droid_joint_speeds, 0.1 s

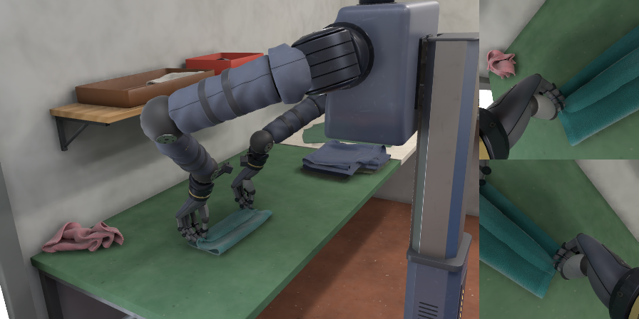R joints 52 36 -91 91 36 -58 67, 481 -140 31, -28 -2 -96, 96 7 -28, 0, tips 16 44 122, 22 58 126, 4 55 124, -13 55 121, -28 56 109. L joints 72 23 -121 85 46 -47 84, 497 90 29, -27 3 -96, -96 11 27, 0, tips 17 -45 122, 21 -59 126, 4 -55 124, -12 -54 121, -28 -56 109. Torso joints 848. Base. Camera -252 993 647, 53 -79 -32, -84 -54 -5

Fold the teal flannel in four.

[0.02, 0.02, 0.01, 0.03, 0.02, -0.02, -0.01, 0.85, -0.005, -0.051, 0.008, -0.006, 0.033, 0.007, 0.002, 0.044, 0.007, 0.000, 0.026, -0.001, 0.000, 0.025, 0.000, 0.03, 0.05, 0.00, 0.08, -0.01, -0.02, 0.01, 0.84, 0.003, 0.056, -0.009, -0.003, -0.036, -0.009, 0.001, -0.036, 0.001, 0.000, -0.018, -0.001, 0.000, -0.015, 0.000, 0.000, 0.000, 0.000, 0.00]
